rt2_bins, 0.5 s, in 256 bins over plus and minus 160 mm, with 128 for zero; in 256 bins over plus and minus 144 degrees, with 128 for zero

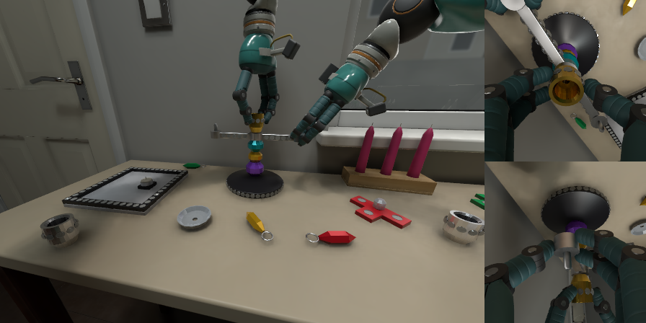R 573 -47 130, 11 56 -82, -98 20 0, 18, tips 0 -18 145, 12 17 147, -12 17 146. L 572 52 167, 0 0 -100, -82 57 0, 29, tips 0 27 145, 12 -20 147, -12 -20 146. Base. Head 10 20. Camera 189 16 200, 93 16 -34, 17 -98 0

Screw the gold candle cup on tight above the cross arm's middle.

0 128 128 128 128 128 128 249 128 128 128 128 128 128 128 128 128 128 128 128 128 128 177 187 128 127 128 128 124 128 128 124 128 128 128 128 128 128
